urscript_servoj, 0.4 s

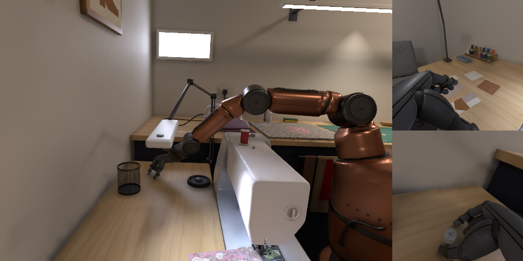R joints 47 65 -24 57 -13 -5 75, 442 -755 772, 57 -7 -82, -14 -99 -1, 22, tips 13 15 105, 13 63 106, 5 37 62, -9 34 55. L joints -3 35 5 132 8 -46 29, 516 54 954, 41 -61 -68, -87 -48 -9, 81, tips 13 10 103, 18 -89 104, 3 -89 105, -11 -90 102. Torso joints 98. Camera 972 -2 1171, -70 -68 -22, -70 71 4
servoj([0.8244, 1.1287, -0.4122, 0.9876, -0.2245, -0.0845, 1.3041]) # right
rq_move(184) # right
set_thumb([0.013, 0.015, 0.105]) # right
set_index([0.013, 0.063, 0.106]) # right
set_middle([0.005, 0.037, 0.062]) # right
set_ring([-0.009, 0.034, 0.055]) # right
servoj([-0.0462, 0.6130, 0.0800, 2.3028, 0.1394, -0.7951, 0.4992]) # left
rq_move(0) # left
set_thumb([0.013, 0.010, 0.103]) # left
set_index([0.018, -0.089, 0.104]) # left
set_middle([0.003, -0.089, 0.105]) # left
set_ring([-0.011, -0.090, 0.102]) # left
set_torso([0.098])

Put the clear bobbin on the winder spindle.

servoj([0.8284, 1.1371, -0.4095, 0.9744, -0.2239, -0.0802, 1.3032]) # right
rq_move(202) # right
set_thumb([0.012, 0.020, 0.105]) # right
set_index([0.012, 0.057, 0.106]) # right
servoj([-0.0473, 0.6139, 0.0798, 2.3014, 0.1411, -0.7945, 0.4984]) # left
